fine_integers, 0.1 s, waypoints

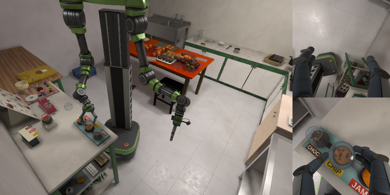R 444 -69 96, 56 12 -82, 20 -98 0, 61, tips 0 -40 145, 12 37 146, -12 41 146. L 439 592 168, 3 1 -100, 96 -28 2, 126, tips 0 75 145, 12 -74 147, -12 -74 147. Base. Camera 1157 468 1022, -77 -10 -63, -18 98 5
44400,-6943,9618,-29235,-2970,-9255,6143,0,-3977,14527,1151,3699,14639,-1151,4054,14639,43884,59197,16793,25121,18776,484,12610,0,7519,14543,1151,-7409,14653,-1151,-7409,14653,0,0,0

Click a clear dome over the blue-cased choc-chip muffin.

44447,-6896,6723,-29230,-2966,-9256,4676,0,-3278,14442,1151,3408,14561,-1152,3156,14555,43919,59143,16815,25124,18777,503,12610,0,7519,14542,1152,-7410,14652,-1152,-7410,14652,-23,12,1
